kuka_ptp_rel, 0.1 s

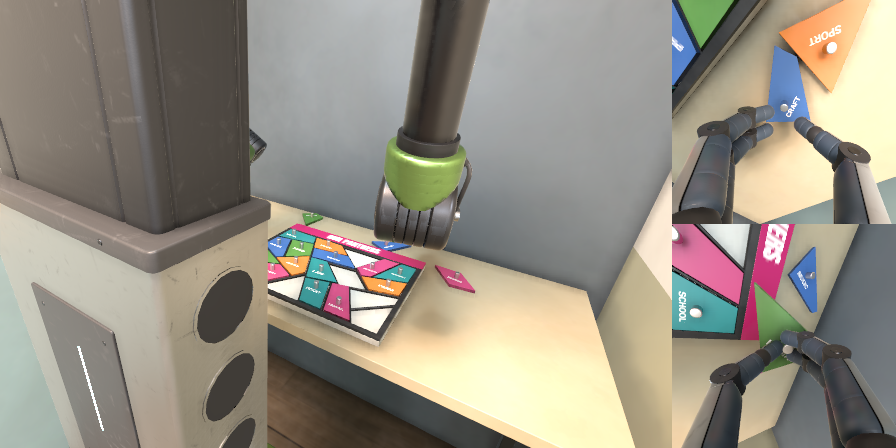R joints -13 4 98 -9 -111 -10, 535 -139 921, 50 7 -86, 79 37 49, 0, tips 0 -9 145, 12 5 146, -12 9 147. L joints 15 -10 103 -36 -108 -67, 353 356 868, 5 2 -100, -69 72 -2, 22, tips 0 20 145, 12 -19 146, -12 -19 147. Torso joints 744. Base. Camera -284 -296 1267, 83 40 -40, 46 -88 8

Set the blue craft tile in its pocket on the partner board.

R: PTP_REL {A1 -0.70, A2 0.16, A3 -0.37, A4 5.67, A5 0.05, A6 7.52}
L: PTP_REL {A1 -0.04, A2 0.09, A3 -0.68, A4 0.13, A5 0.46, A6 0.42}
L: GRIP(22.1)
